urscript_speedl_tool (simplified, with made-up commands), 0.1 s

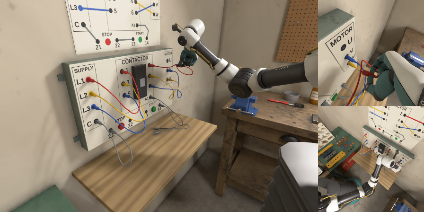R 113 190 930, -41 91 6, 48 16 86, 1, tips 18 35 106, 19 56 107, 7 45 63, -10 42 56, -22 42 51. Base. Camera 549, -1 41 91, 100 2 0

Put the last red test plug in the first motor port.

speedl(in_tool([0.065, 0.051, -0.025, 0.04, 0.21, 0.55]), a=5)
rq_move(255)
set_thumb([0.000, 0.000, 0.000])
set_index([0.000, 0.000, 0.000])
set_middle([0.000, 0.000, 0.000])
set_ring([0.000, 0.000, 0.000])
set_little([0.000, 0.000, 0.000])
set_base([0.000, 0.000, 0.00])
